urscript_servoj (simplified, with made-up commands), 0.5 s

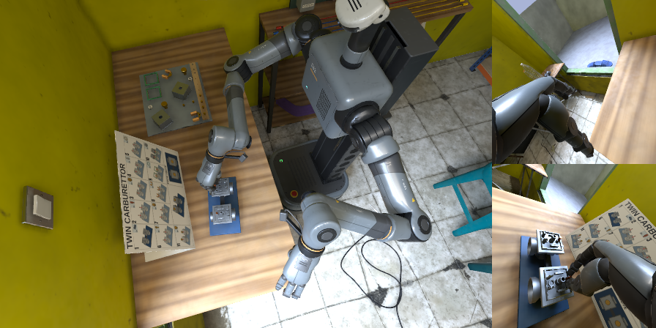R joints 66 18 -61 92 43 -73 42, 574 156 115, 0 -2 -100, 78 62 -1, 0, tips 17 35 124, 24 57 125, 6 44 69, -13 41 61. L joints -15 71 34 130 51 -103 65, 423 509 238, 1 0 -100, -64 -77 0, 96, tips 17 13 122, 29 -106 123, 6 -107 125, -18 -107 121. Torso joints 605. Base. Camera 523 502 1064, -8 -38 -92, -96 29 -3
right: servoj([1.1541, 0.3181, -1.0567, 1.6079, 0.7494, -1.2820, 0.7335])
right: rq_move(255)
right: set_thumb([0.017, 0.035, 0.124])
right: set_index([0.024, 0.057, 0.125])
right: set_middle([0.006, 0.044, 0.069])
right: set_ring([-0.013, 0.041, 0.061])
left: servoj([-0.2586, 1.2395, 0.6001, 2.2661, 0.8879, -1.8021, 1.1277])
left: rq_move(0)
left: set_thumb([0.017, 0.013, 0.122])
left: set_index([0.029, -0.106, 0.123])
left: set_middle([0.006, -0.107, 0.125])
left: set_ring([-0.018, -0.107, 0.121])
set_torso([0.605])
set_base([0.000, 0.000, 0.0000])

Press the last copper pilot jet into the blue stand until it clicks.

right: servoj([1.1543, 0.3178, -1.0569, 1.6068, 0.7495, -1.2814, 0.7331])
right: rq_move(237)
right: set_thumb([0.017, 0.030, 0.124])
right: set_index([0.025, 0.063, 0.125])
right: set_middle([0.006, 0.044, 0.073])
right: set_ring([-0.013, 0.040, 0.065])
